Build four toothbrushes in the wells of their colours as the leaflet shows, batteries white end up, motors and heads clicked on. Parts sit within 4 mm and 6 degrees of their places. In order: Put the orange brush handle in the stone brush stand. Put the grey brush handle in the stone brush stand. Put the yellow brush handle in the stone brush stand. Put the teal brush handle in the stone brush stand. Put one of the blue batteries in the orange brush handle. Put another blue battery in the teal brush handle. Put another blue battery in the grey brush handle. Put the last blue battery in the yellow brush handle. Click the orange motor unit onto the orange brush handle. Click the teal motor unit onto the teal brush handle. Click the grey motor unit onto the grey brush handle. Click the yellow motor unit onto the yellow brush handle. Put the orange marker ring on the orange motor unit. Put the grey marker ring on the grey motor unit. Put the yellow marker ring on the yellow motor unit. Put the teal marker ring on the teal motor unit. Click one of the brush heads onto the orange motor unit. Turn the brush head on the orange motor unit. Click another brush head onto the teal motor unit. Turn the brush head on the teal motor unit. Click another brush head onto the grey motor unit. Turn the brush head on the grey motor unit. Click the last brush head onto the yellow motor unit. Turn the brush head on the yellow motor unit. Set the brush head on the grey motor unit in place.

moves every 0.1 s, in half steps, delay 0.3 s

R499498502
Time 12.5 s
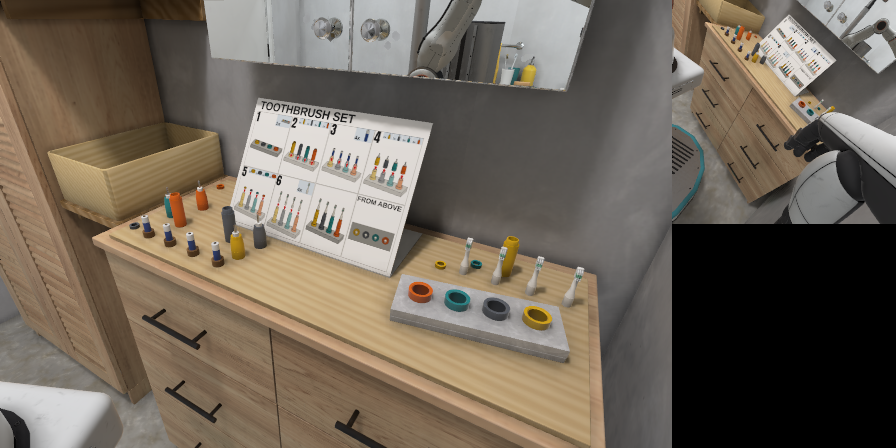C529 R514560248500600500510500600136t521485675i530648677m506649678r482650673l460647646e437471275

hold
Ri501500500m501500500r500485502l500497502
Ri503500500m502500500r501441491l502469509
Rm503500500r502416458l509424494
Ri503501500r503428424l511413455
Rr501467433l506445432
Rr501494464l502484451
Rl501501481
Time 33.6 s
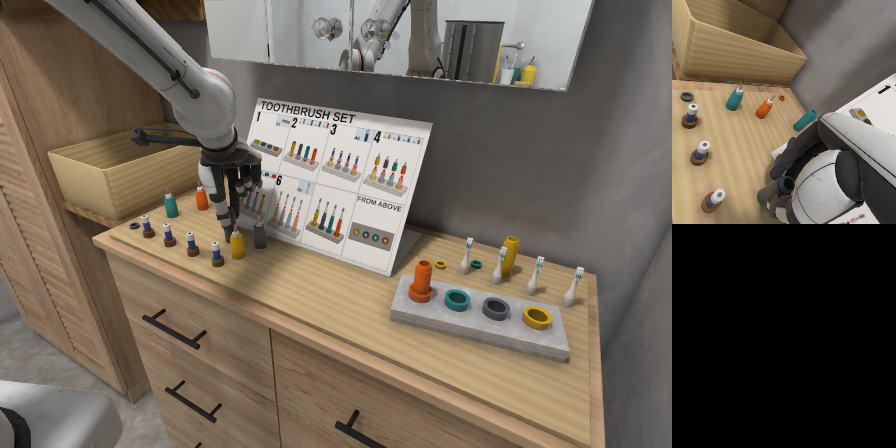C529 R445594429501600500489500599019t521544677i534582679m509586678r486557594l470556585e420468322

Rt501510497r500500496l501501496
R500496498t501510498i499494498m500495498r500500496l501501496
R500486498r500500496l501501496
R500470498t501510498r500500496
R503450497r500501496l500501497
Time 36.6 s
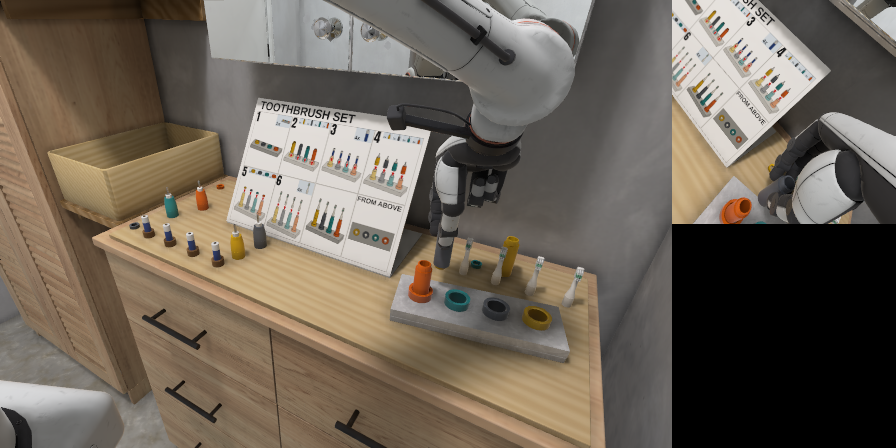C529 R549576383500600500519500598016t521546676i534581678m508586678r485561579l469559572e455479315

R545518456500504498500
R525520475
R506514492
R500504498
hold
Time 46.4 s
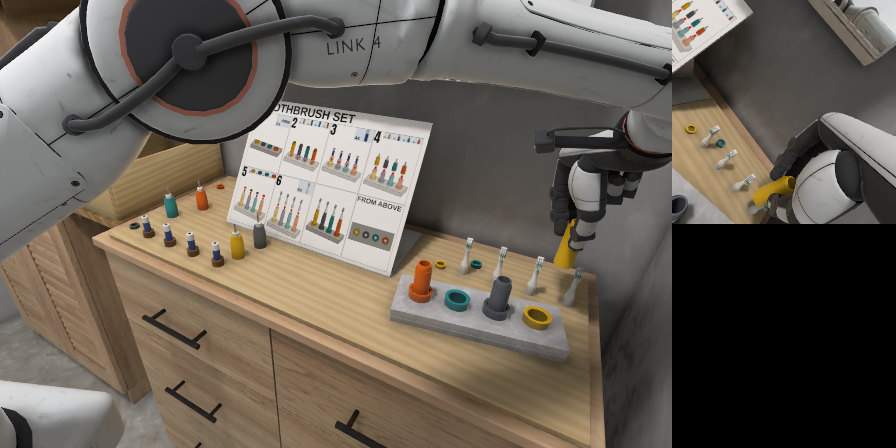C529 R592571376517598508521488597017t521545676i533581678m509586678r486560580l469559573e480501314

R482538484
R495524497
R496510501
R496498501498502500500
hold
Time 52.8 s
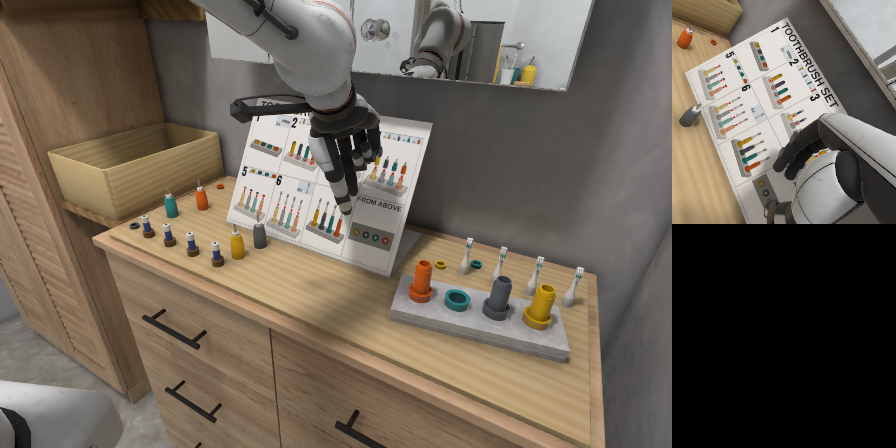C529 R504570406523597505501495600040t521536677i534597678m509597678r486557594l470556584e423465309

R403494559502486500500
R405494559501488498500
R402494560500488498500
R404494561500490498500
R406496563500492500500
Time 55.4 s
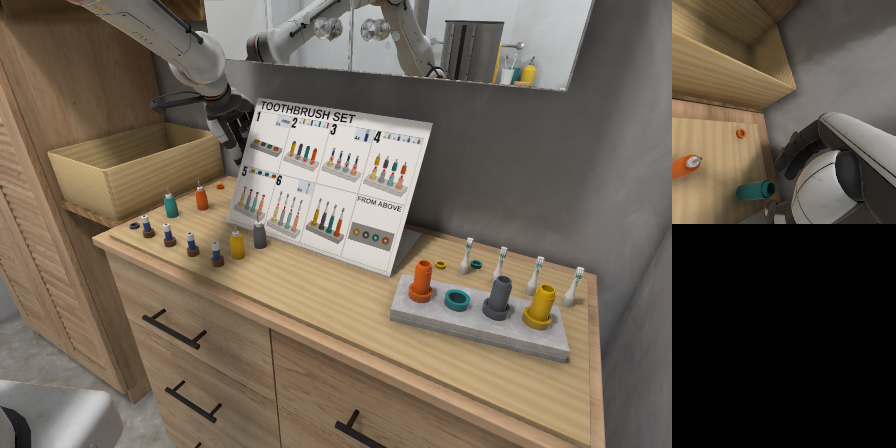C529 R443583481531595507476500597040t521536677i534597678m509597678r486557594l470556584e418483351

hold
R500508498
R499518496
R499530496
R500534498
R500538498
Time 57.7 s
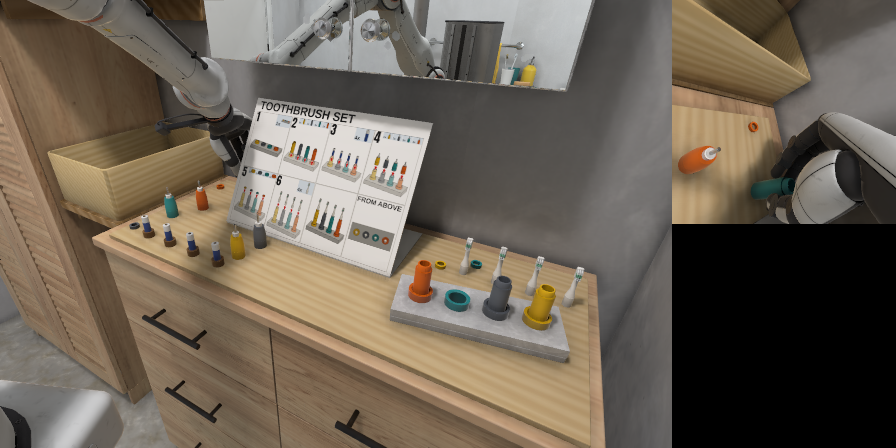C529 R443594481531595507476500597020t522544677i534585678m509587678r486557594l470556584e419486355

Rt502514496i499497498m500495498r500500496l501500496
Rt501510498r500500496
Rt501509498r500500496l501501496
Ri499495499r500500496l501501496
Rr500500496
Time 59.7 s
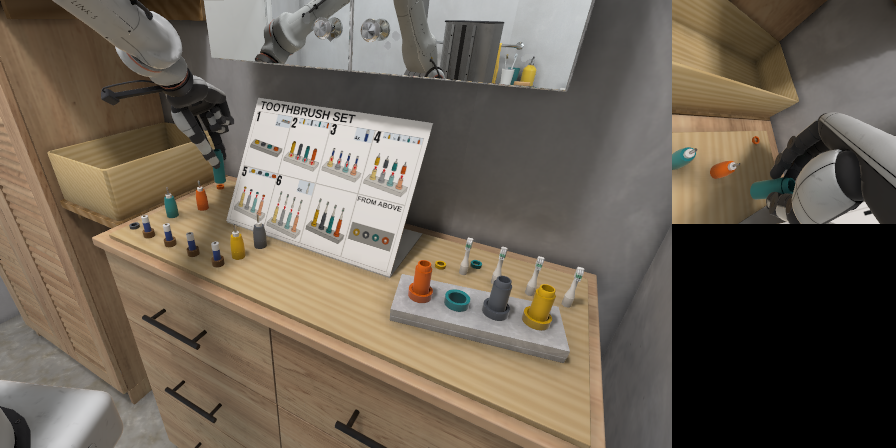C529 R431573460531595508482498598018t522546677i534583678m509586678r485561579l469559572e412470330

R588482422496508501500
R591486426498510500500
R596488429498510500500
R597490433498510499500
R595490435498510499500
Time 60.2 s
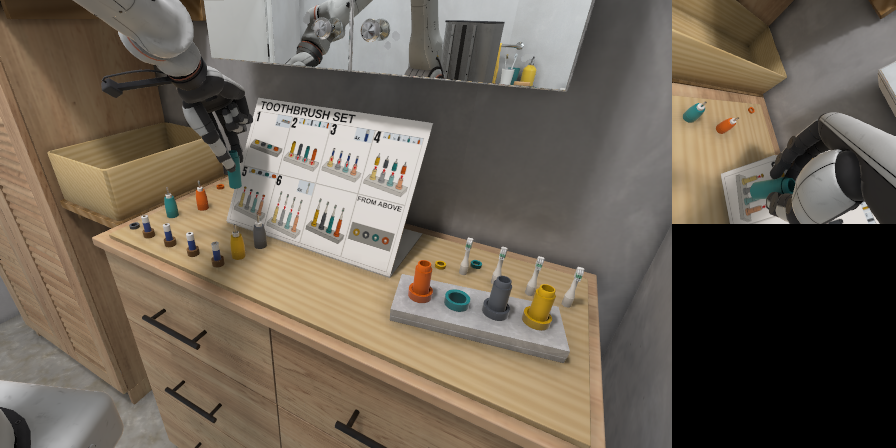C529 R449568441531595505488499599018t522546677i534583678m509586678r485561579l469559572e413465315

R595492435498510499500
R598492436498510499500
R599494436498510499500
R599492436498512499500
R596492437498512499500
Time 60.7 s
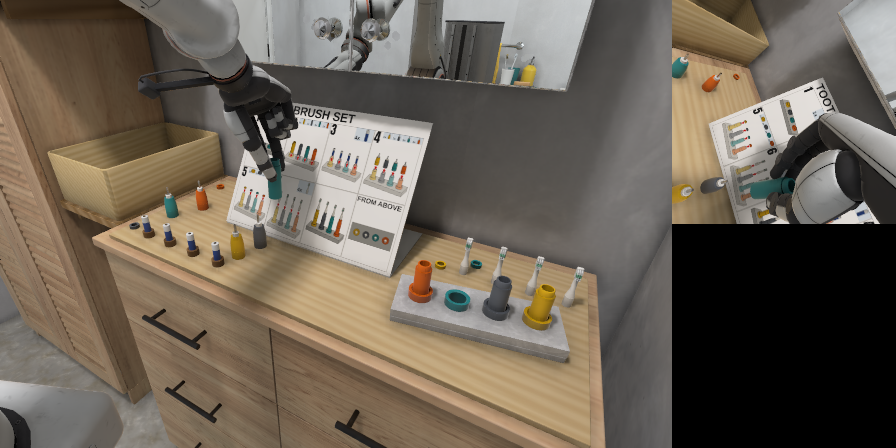C529 R474565423531595502497498600018t522546677i534583678m509586678r485561579l469559572e413464306

R599494436498510499500t500513496
R599496436498510499500
R596496439500510498500
R598496436500510498500
R596496437498510499500
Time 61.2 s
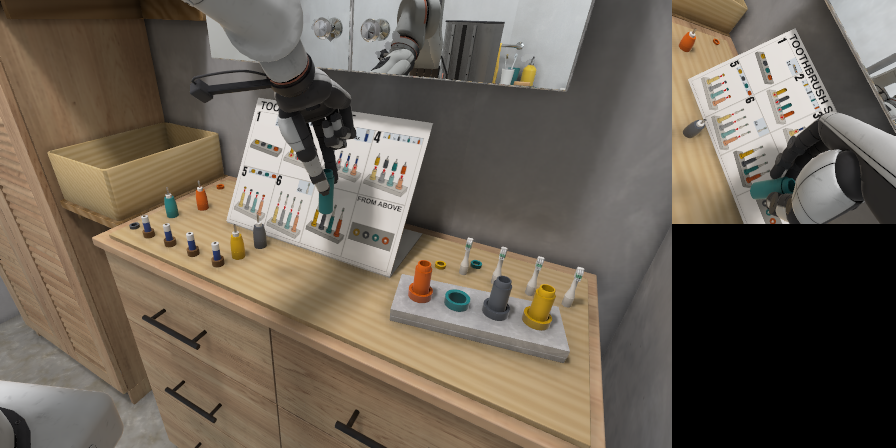C529 R500564406530595499507499600018t522546677i534583678m509586678r485561579l469559572e416464304

R598496438498510499500
R597500441500508498500
R598504440500508498500
R593514444498508499500
R589530445498508499500
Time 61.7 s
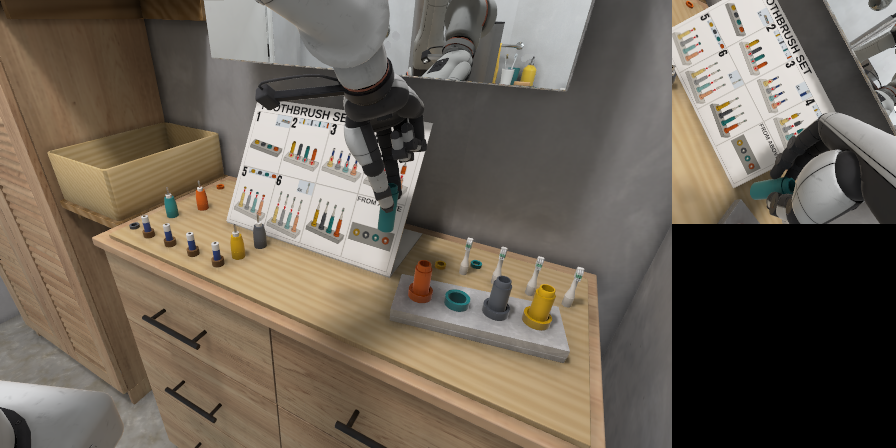C529 R528563387530595496516499599018t522546676i534583678m509586678r485561579l469559572e426465307

R573550455500506498500
R555568466499506496500
R532570480499506496500
R512554491
R501532498
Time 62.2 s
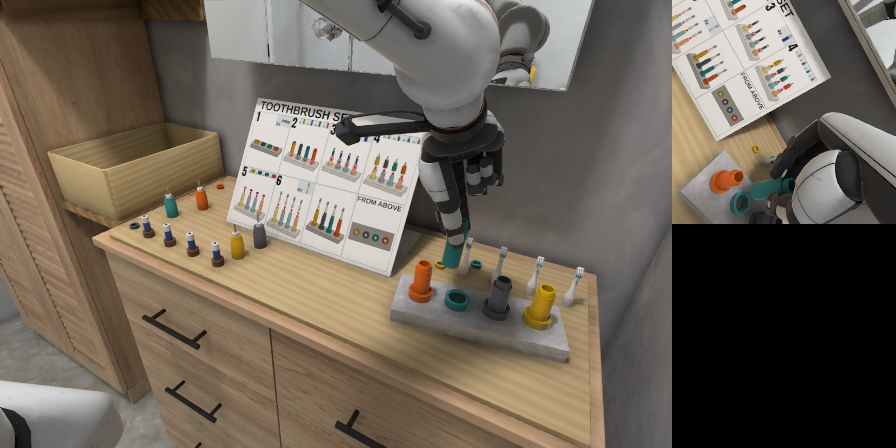C529 R550574374529595494522500598018t522546676i534583678m509586678r485561579l469559572e441470309

R496514501
hold
hold
hold
hold
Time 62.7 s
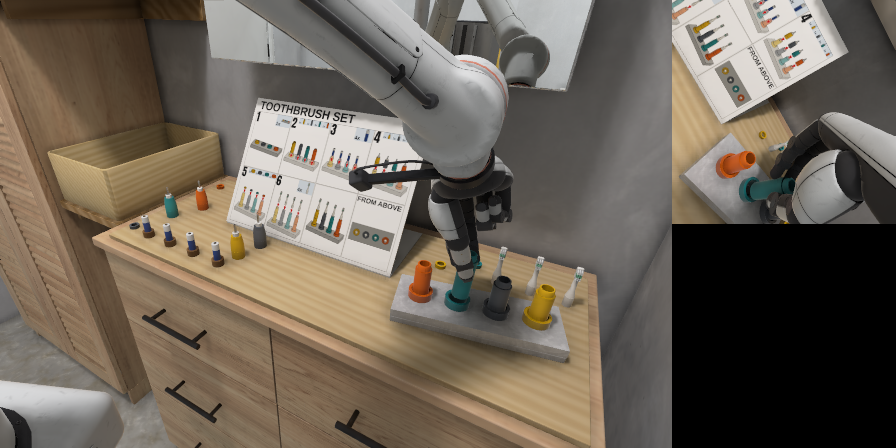C529 R552582372530595493523500597018t522546676i534583678m509586678r485561579l469559572e445472311

hold
R494496501
hold
R496498501
hold
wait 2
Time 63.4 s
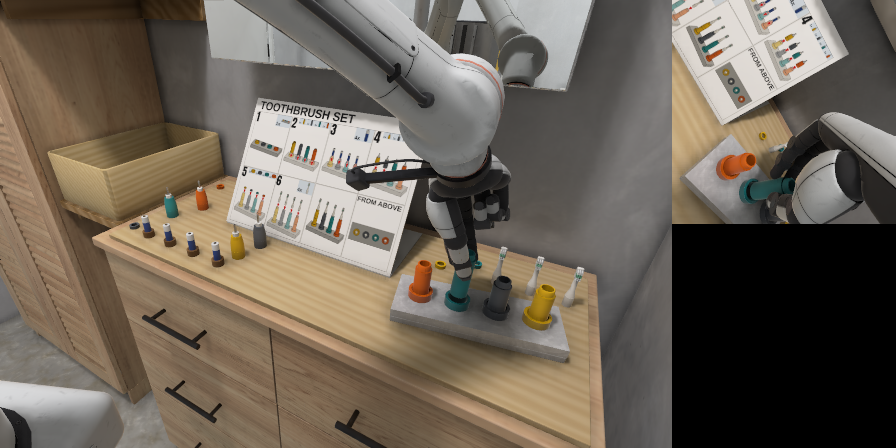C529 R552582373531595493523500597018t522546676i534583678m509586678r485561579l469559572e444472311

R498500500
R499504502
R500508502
R500510500
R498510499500500500500
R498510499
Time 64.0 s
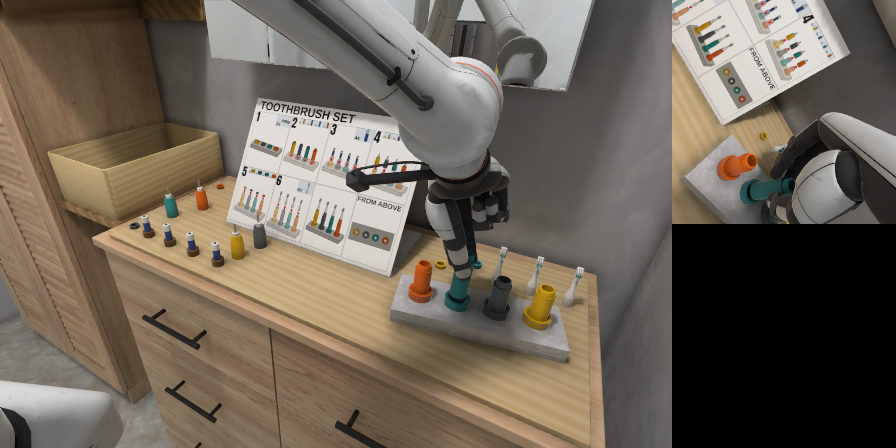C529 R552583373530595493523500597018t522546676i534583678m509586678r485561579l469559572e445472311

R498508500
R498510500
R498510499
R498510499
R498508499
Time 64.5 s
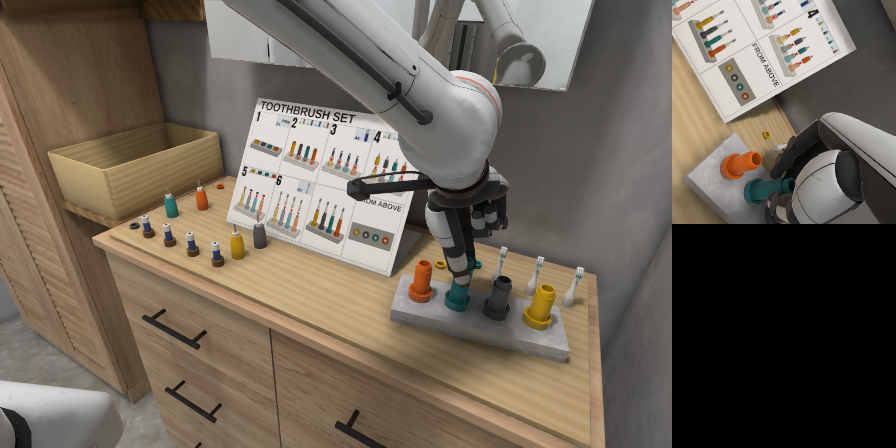C529 R552586373530595493523500597018t522546676i534583678m509586678r485561579l469559572e446473311

R498508500
R498510500
R498510499
R498510499
R498508499
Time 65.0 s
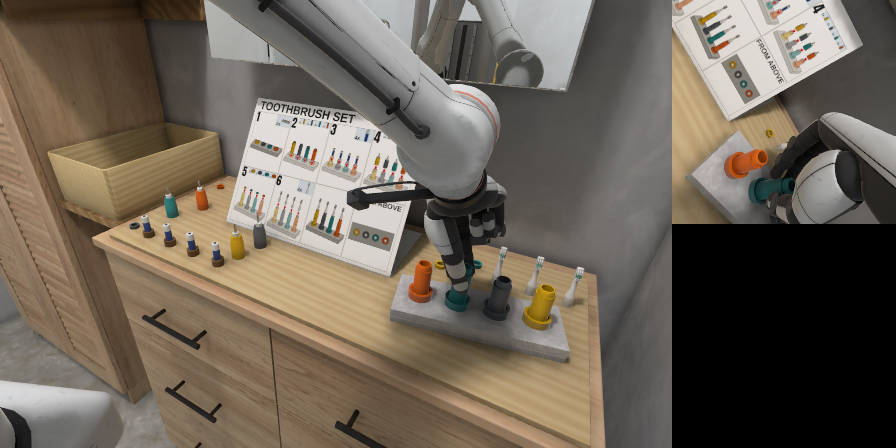C529 R552590373530595493523500597018t522546676i534583678m509586678r485561579l469559572e448474312

hold
R498502500
R498502500
R498498500
hold
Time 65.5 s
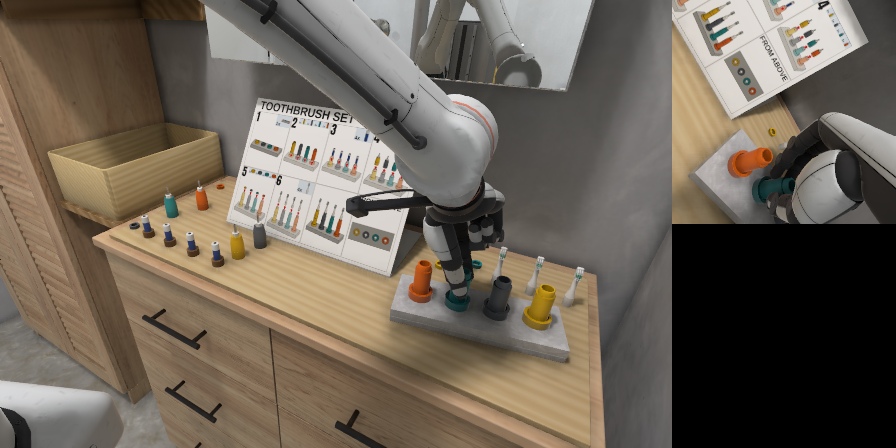C529 R552591373530595493523500597017t522546676i534583678m509586678r485561579l469559572e448474312

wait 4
Rt500511497m500494497
Rt500505499i499498499m500497499
Rt500499500i500501500m500501500
hold
Rt500499500i500502500m500502500
Rt500498500i500502500m500502500
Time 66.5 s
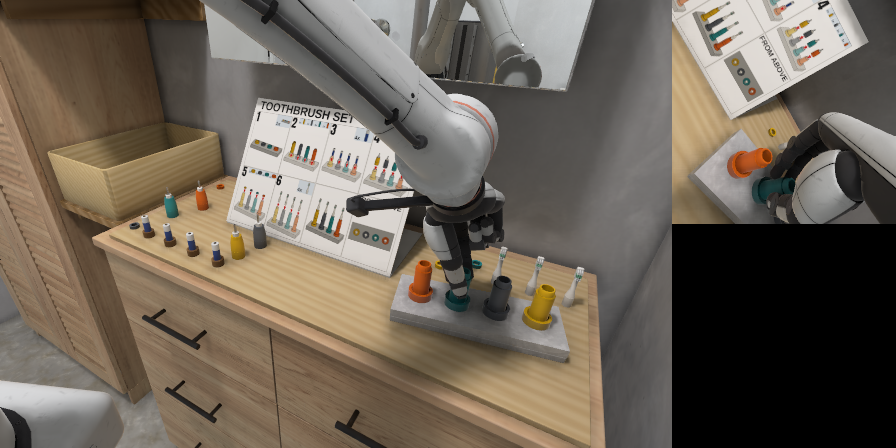C529 R552591373530595493523500597018t522545677i534583678m509586678r485561579l469559572e448474312

Rt500496500i500504500m500504500
R498498499t500495500i500508500m500506500r500498506l501498505
R498498499t500497500m500504500r500498505l500498504
Rt500499500r500497510l501497508
Rt500501500r500499506l500499505
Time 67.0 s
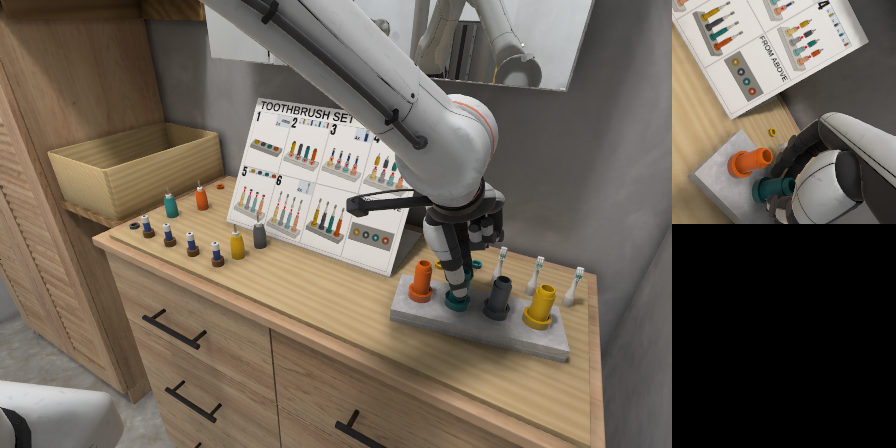C529 R552591373530595493523500597025t521542677i534586678m509589678r485561579l469559572e448474312

R498488499r500500505l500500504
R498474499r500500503l501500502
R498454500r500500503l501500502
R498436500l501500502
R484422504500502502500r500499502l501500502
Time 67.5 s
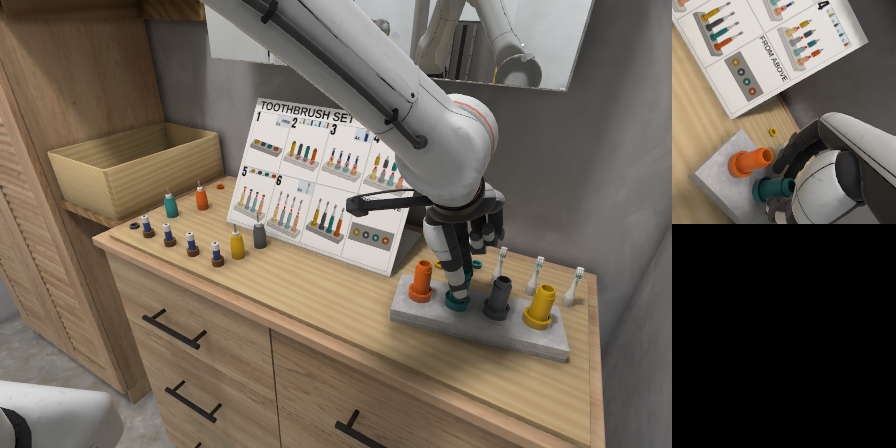C529 R552591373530595493523500597032t521539677i534593678m509593678r486558590l469557581e448474312

R464422511
R437436522501502504500l501499501
R413454530l500499501
R402474535500500506500
R398484536500500506500
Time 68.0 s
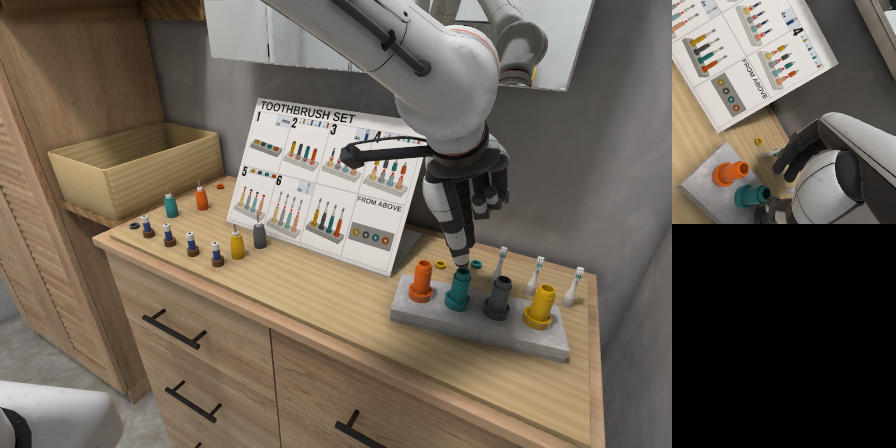C529 R549574374530595493524500597032t521540677i534593678m509593678r486557593l470556584e439470309

R398494536501502506500
R396496536502502508500
R398498536502502508500
R400500535502502508500
R396500536502504508500
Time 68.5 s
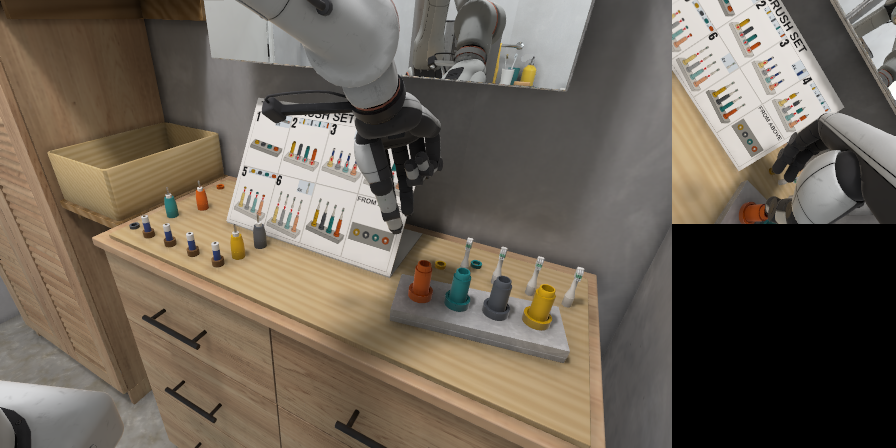C529 R523567384526596494525499597032t521540677i534593678m509593678r486557594l469555585e422465305

R398500536502504508500
R400500535502504508500
R398502538502504508500
R400502537502504508500
R400504537502506510500
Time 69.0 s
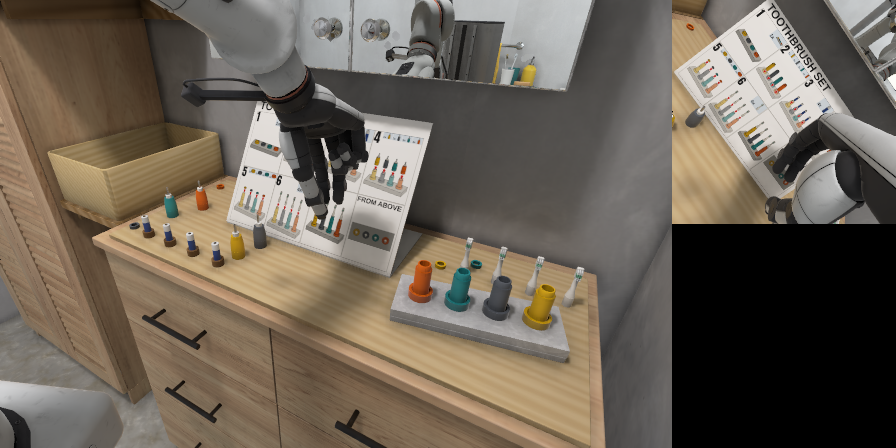C529 R496567394521598494529499596032t521540677i534593678m509593678r486557594l469555585e410463298

R398506536504506509500
R400506535504506507500
R398506536502506508500
R398506538502504510500
R400510537502504510500
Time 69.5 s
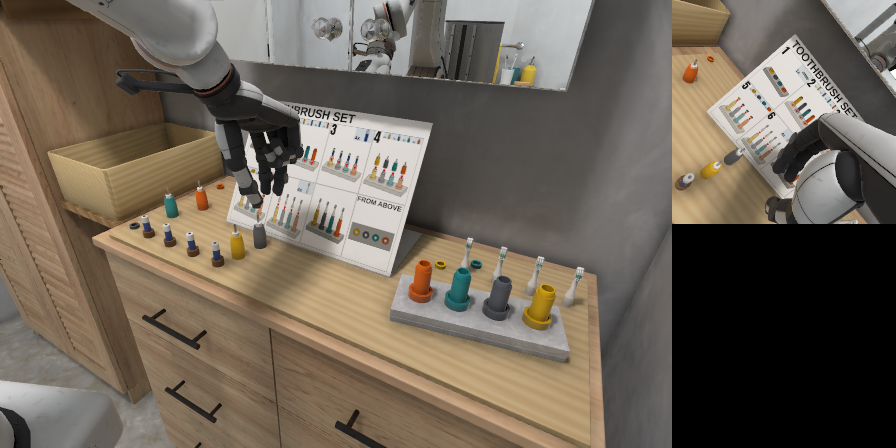C529 R468569405515599496533499594032t521540677i534593678m509593678r486557594l469555585e406463292

R400512537502504510500
R399514540504504507500
R402514537504502507500
R400518535502502508500
R404518536502502508500
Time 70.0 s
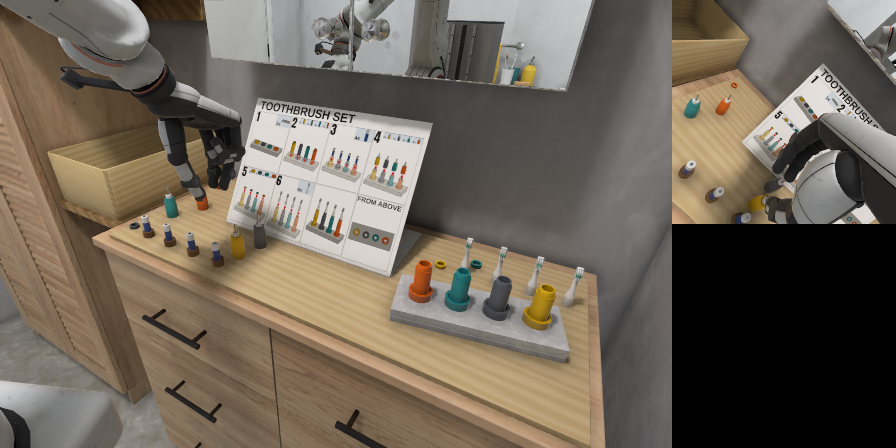C529 R438571416508600497538500593032t521540677i534593678m509593678r486557594l469555585e408463294

R404524536502502508500
R406532536504502507500
R417544531
R434556523501500506500
R458554515501500506500
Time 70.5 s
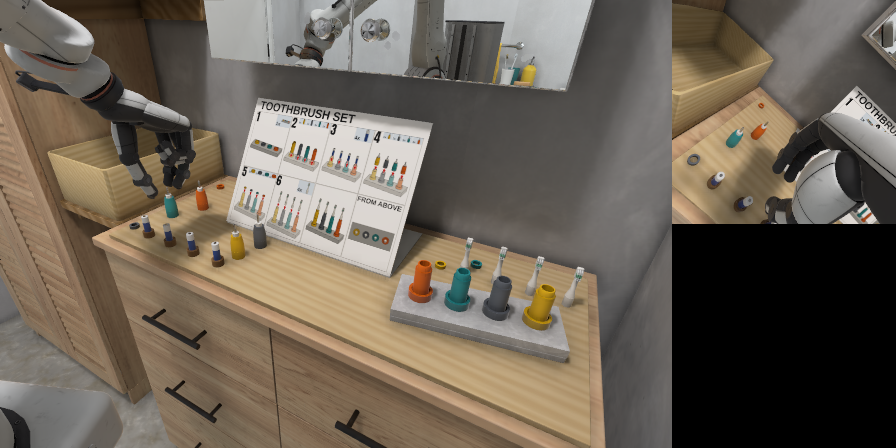C529 R413576426504600498539500592032t521540677i534593678m509593678r486557594l469555585e408463303

R483542506
R496524501503500503500
R501510498
hold
hold
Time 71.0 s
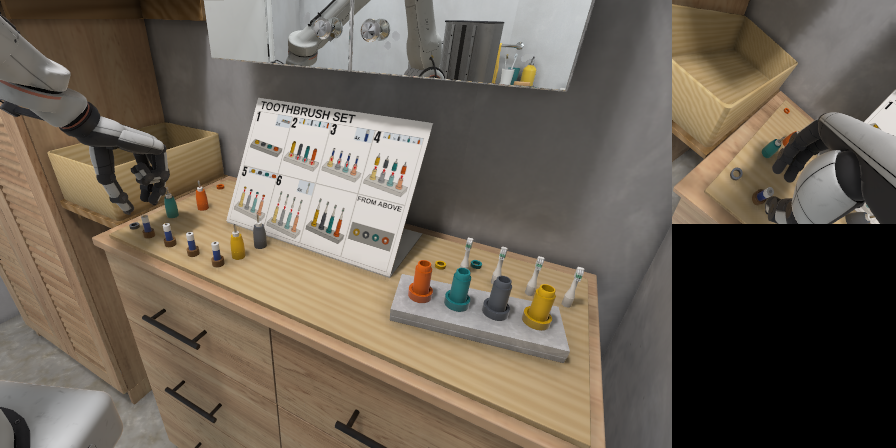C529 R398589432501600499540500592032t521540677i534593678m509593678r486557594l469555585e405466317

hold
hold
hold
R505498497
hold
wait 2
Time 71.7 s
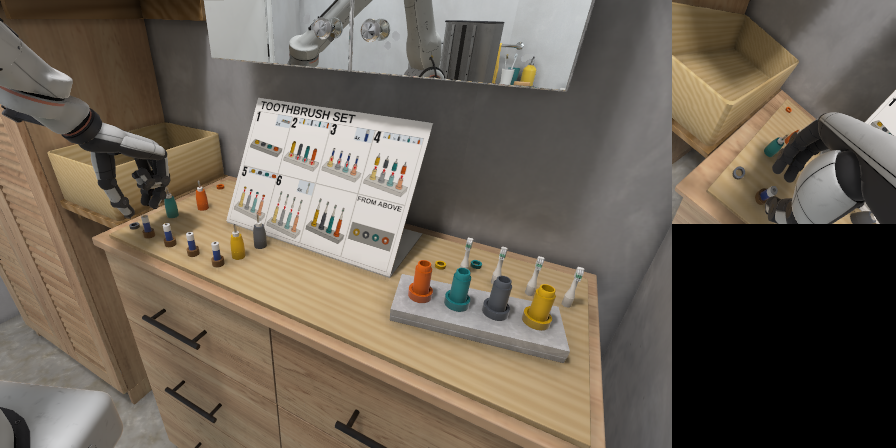C529 R398590432500600500540500592032t521540677i534593678m509593678r486557594l469555585e405466317

R502508500t500504500i500497500m500496500
R500518500t500505500i500495500m500494500
R500526498t500505500
R501526498t500505500i500495500m500494500
R501516498t500504500i500495500m500494500
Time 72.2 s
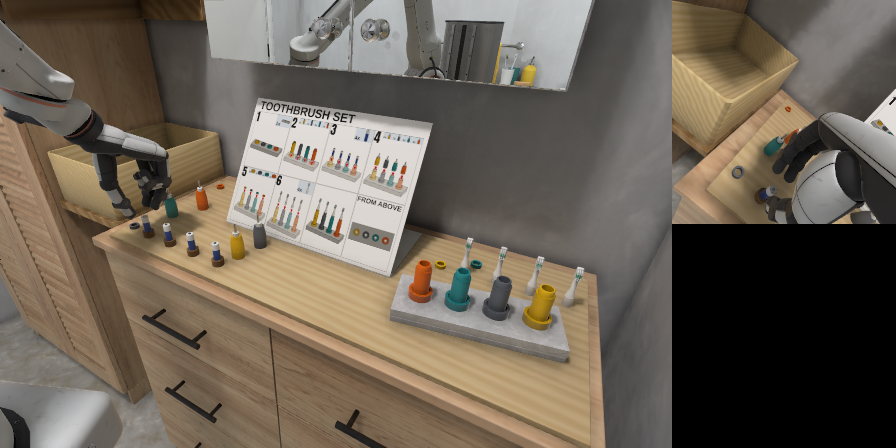C529 R398592432500600500540500592026t521543677i534591678m509590678r486557594l469555585e404466319

Rt500504500i500495500m500494500
Rt500505500i500495500m500494500
Rt500505500i500495500m500494500
Rt500505500i500495500m500494500
Rt500505500i500495500m500494499
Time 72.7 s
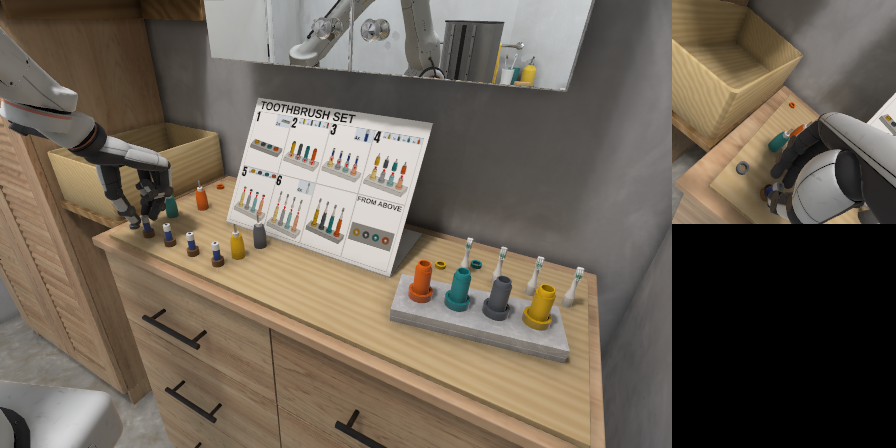C529 R398596432500600500540500592013t522549677i534584678m509582678r486557594l469555585e404467321

Rt499500500i500494500m500499499
Rt500504498i499498499m500498498
Rt500508497i499498498m500497498r500501497l501501497
Rr500500496l501501496
Rt500506498i499498499r500500496
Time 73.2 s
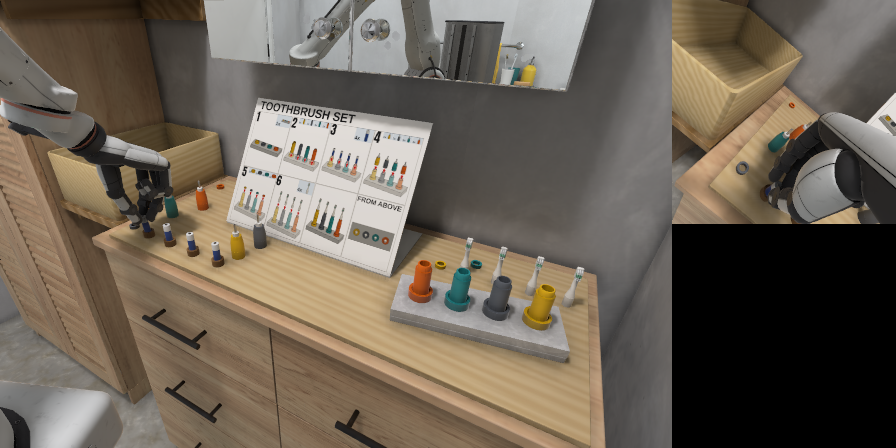C529 R398596432500600500540500592004t522552677i535578679m509576678r486557594l469555585e404467321

Rr500500496l501501496
Rt500505499r500500496
R502490500r500501496l500501497
R502478500r500501496l500501497
R501462498i499497499l500501497
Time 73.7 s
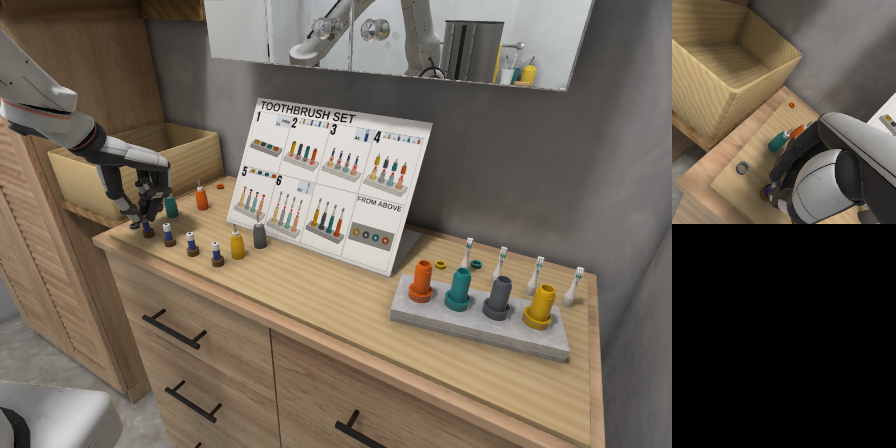C529 R398596432500600500540500592003t522553676i534579678m509576678r486557588l470557579e404467321

R501450498t500506498i499496499r500501497
R507434496r499502498l500500498
R518426491r499502498
R543424483t501507498r499502498l500501498
R566432475498498500500r500502498
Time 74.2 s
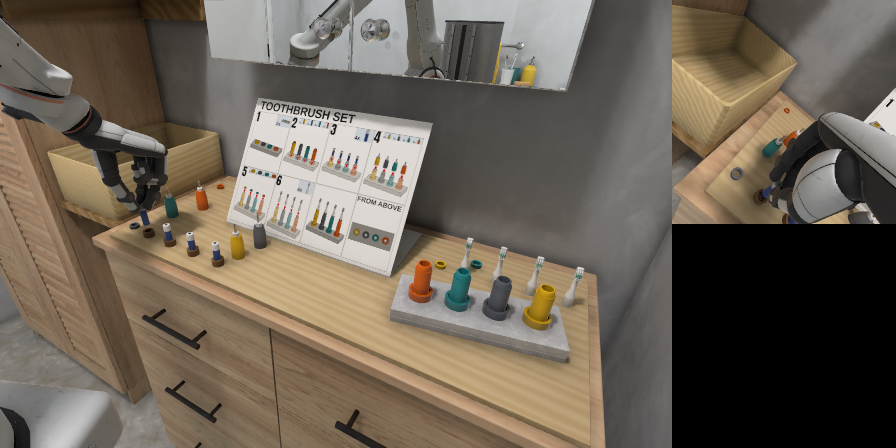C529 R399585432500600500540500592003t522553676i534579678m509576678r486559583l469558575e405465314

R584452467r500501498
R596470462t500507498r500501498
R601484460
R601490460500498498500
R603494460
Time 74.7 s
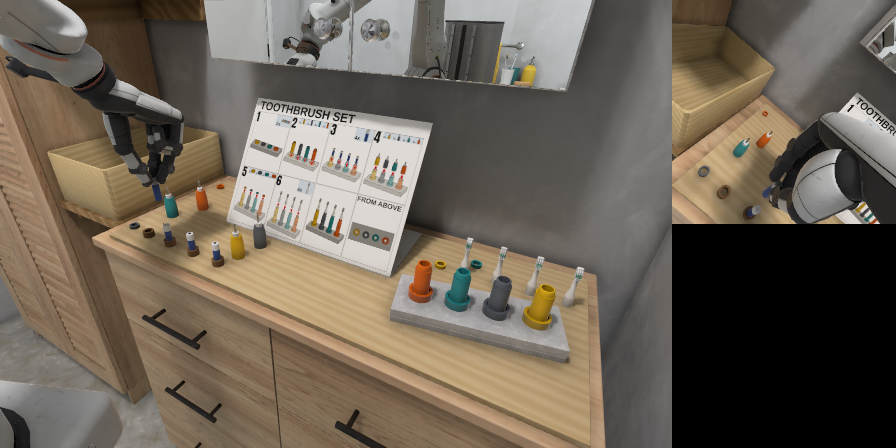C529 R414571426500600500539500592003t522553676i534579678m509576678r486561580l469559573e408463301

R604494462500498498500
R602496462
R601496460500498498500
R599496461
R601494460500498498500
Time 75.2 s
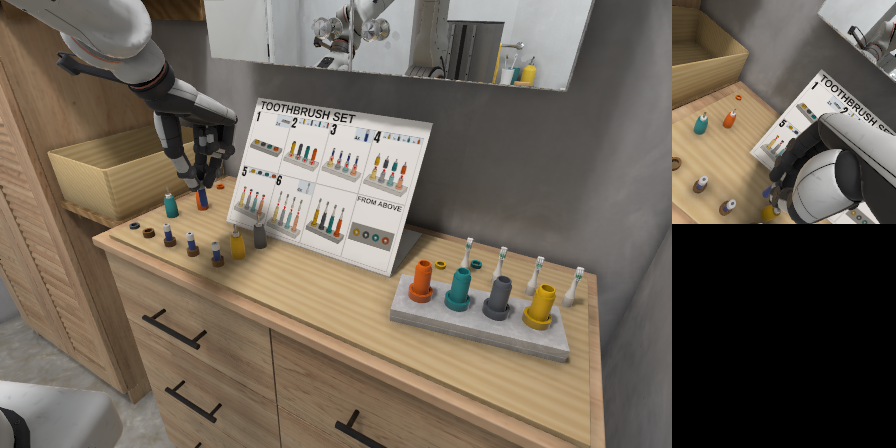C529 R444568414499600500538500593003t522554676i534579678m509576678r486561580l469559573e407463291

R601496460
R599498461498496499500
R600498463
R602498462
R599496461499498496500
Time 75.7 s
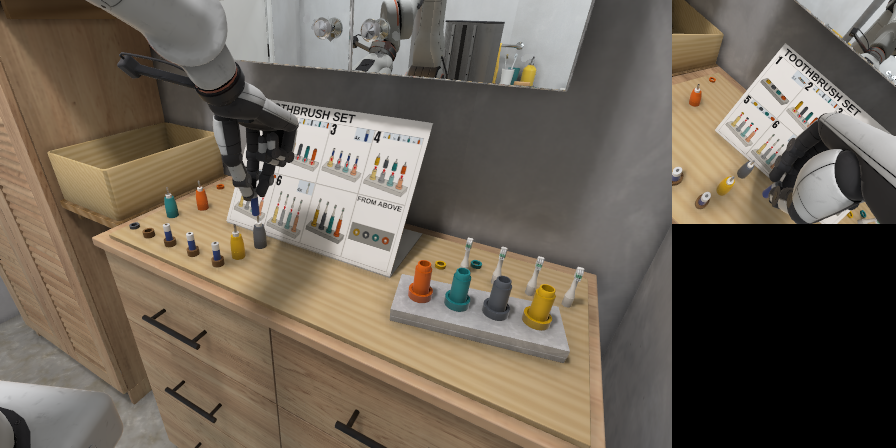C529 R471567403499600501536500593003t522554676i534579678m509576678r486561580l469559573e407463295

R601496460
R599496461500498498500
R599498461
R598498463
R600498463500498498500
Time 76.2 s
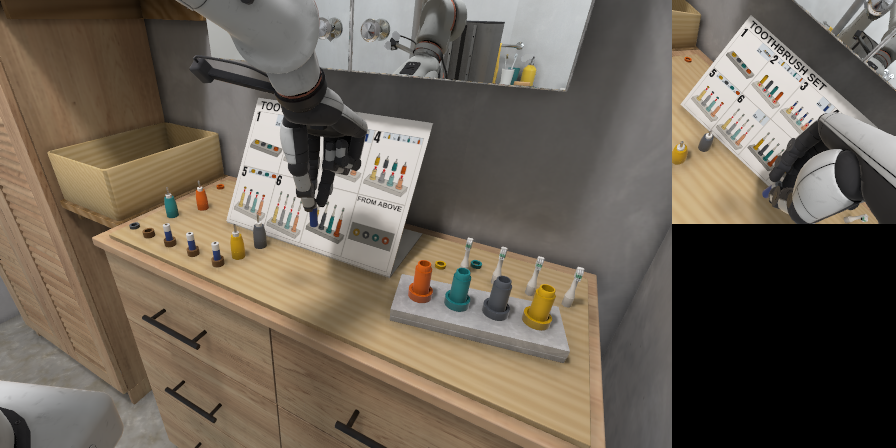C529 R498567393500600500534500594003t522554676i534579678m509576678r486561580l469559573e416464302

R599498461
R598500461
R590506465
R579514470500500498500
R552520479
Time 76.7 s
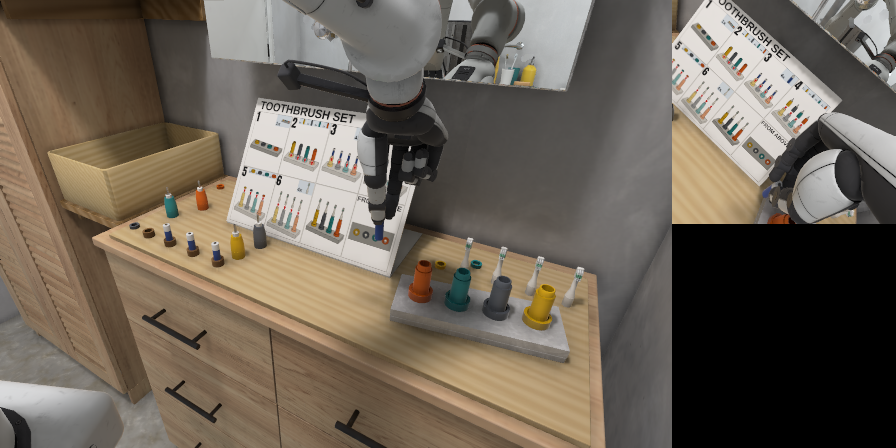C529 R523566383500600500532500595003t522554676i534579678m509576678r486561580l469559573e429466307

R526520489
R507510496
R500502498500500498500t500505499m500498500r500500501
Rl501499501
Rr500499502l501499502
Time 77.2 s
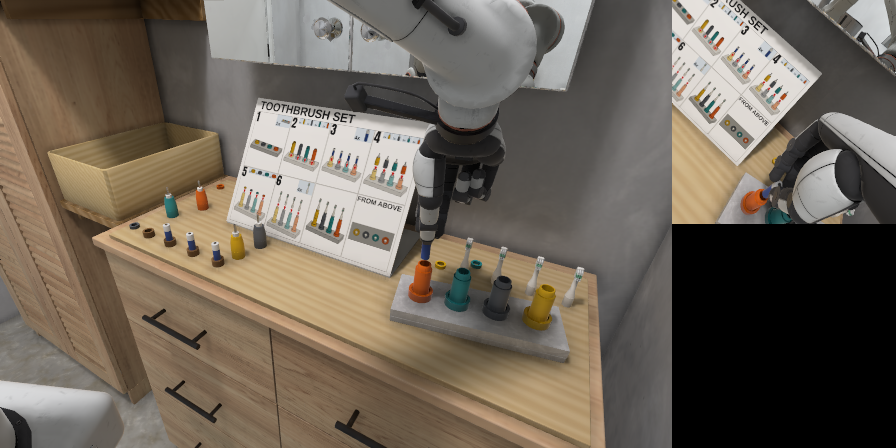C529 R539571377499600500532500595003t522554676i534579678m509576678r486561580l469559573e442471309

R498498500r500499502
hold
R498500500
R498502500499500502500
R498506500
R500508500
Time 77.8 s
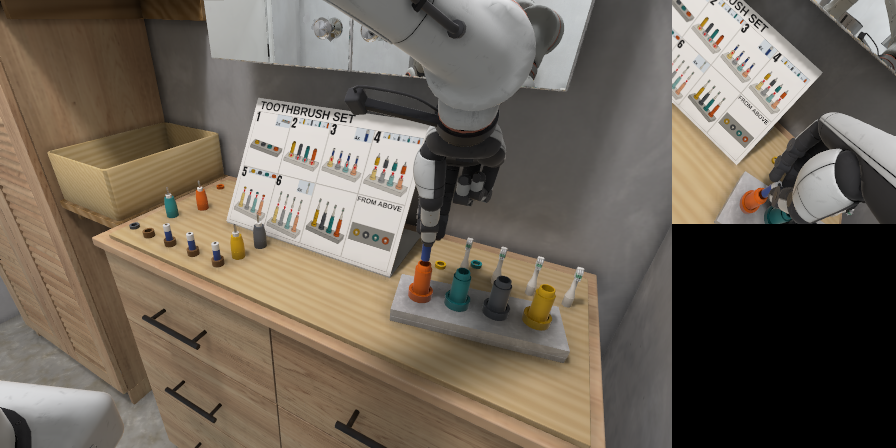C529 R539571377500600500532500595003t522553677i534579678m509576679r486560582l469558575e443471310

R498508500
R498510500
R498510499
R498510499
R498508499
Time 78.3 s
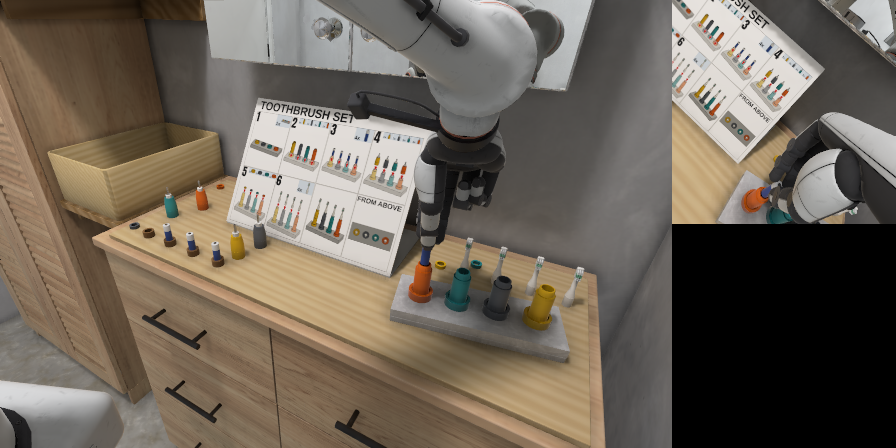C529 R539573377499600499532501595003t522553677i534579678m509576679r486560583l469558575e444472310

R498508500
R498508500
R498508500
R498508499
R498510499
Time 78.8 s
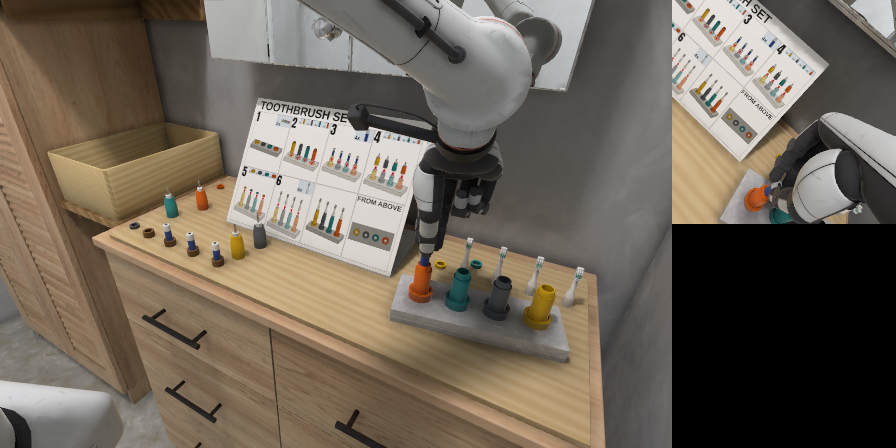C529 R539576377499600499532501595003t522553677i534579678m509576679r486560583l469558575e445472311

R498510499
R498510499
R498508499
R498510500
R498506500
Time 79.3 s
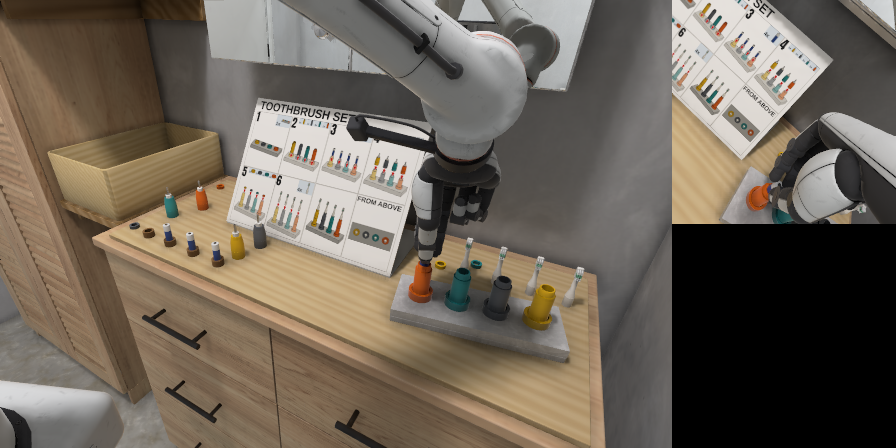C529 R539579377499600499532501595003t522553677i534579678m509576679r486560583l469558575e446473311

hold
R498498499
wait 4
R494498501
hold
hold
